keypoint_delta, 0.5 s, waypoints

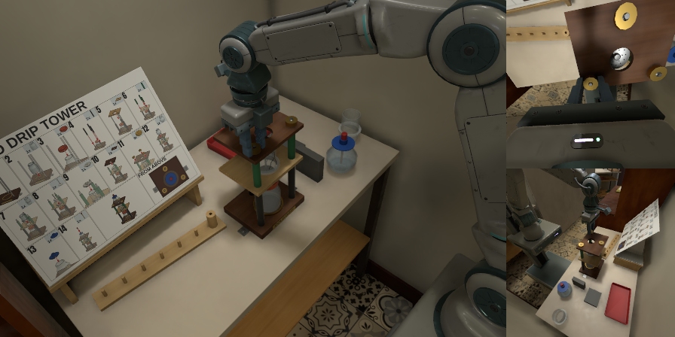R -37 559 628, 0 100 0, 74 0 68, 27. Camera 844, -5 70 71, 100 7 0

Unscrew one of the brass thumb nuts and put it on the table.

R499500500526500514477500486
